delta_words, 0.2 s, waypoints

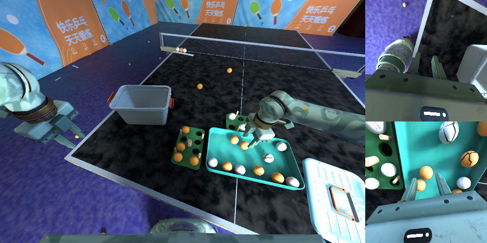R 293 469 285, 0 100 0, 6 0 -100, 46. L -348 341 208, 0 100 0, 22 0 97, 30. Base. Head 0 50. Camera 1301, 0 77 64, 100 0 0

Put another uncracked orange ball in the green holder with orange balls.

R right 1 down 14 L right 0 B500500500
